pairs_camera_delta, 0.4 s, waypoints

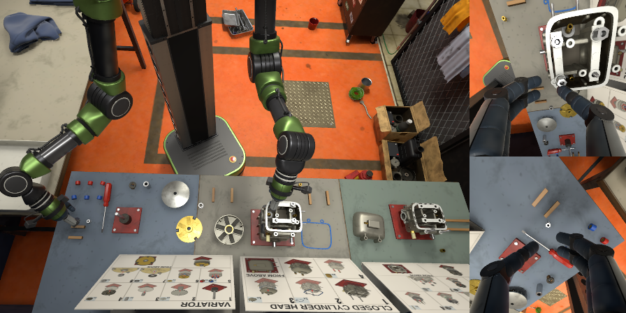R -561 203 924, -4 41 91, -74 -63 25, 25, tips 0 -22 145, 12 20 147, -12 20 147. L 126 127 856, -5 41 91, -27 87 -41, 23, tips 0 22 146, 12 -17 146, -12 -18 146. Base. Camera 1080, 4 -41 -91

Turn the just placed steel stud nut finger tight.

R: position x=+1 y=+0 z=+0 grip=+1 thumb thumb_x=+0 thumb_y=+0 thumb_z=+1 index index_x=+0 index_y=+0 index_z=+0 middle middle_x=+0 middle_y=+0 middle_z=+0 | L: position x=+12 y=-7 z=+6 rotation rx=+0.2 ry=+0.0 rz=-0.2 grip=-9 thumb thumb_x=+0 thumb_y=-9 thumb_z=-2 index index_x=+0 index_y=+0 index_z=+0 middle middle_x=+0 middle_y=+0 middle_z=+0 | base forward=+0 left=+0 turn_left=+0.0
